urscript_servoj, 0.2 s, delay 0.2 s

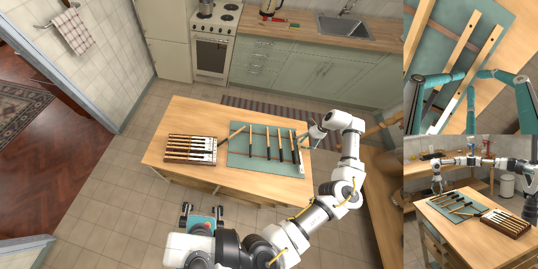R joints 106 59 -93 40 -90 94 -106, 642 -606 44, 0 0 -100, -6 -100 0, 26, tips 0 -19 200, 17 10 199, -16 10 199. Torso joints 225. Base. Camera 185 -4 908, 47 6 -88, 10 -99 -1
servoj([1.8461, 1.0327, -1.6200, 0.6990, -1.5739, 1.6414, -1.8475])
rq_move(217)
set_thumb([0.000, -0.019, 0.200])
set_index([0.017, 0.010, 0.199])
set_middle([-0.016, 0.010, 0.199])
set_torso([0.225])
set_base([0.000, 0.000, 0.0000])

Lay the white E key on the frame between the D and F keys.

servoj([1.8321, 1.0350, -1.6181, 0.7026, -1.5692, 1.6279, -1.8466])
rq_move(224)
set_thumb([0.000, -0.015, 0.200])
set_index([0.014, 0.008, 0.199])
set_middle([-0.014, 0.008, 0.200])
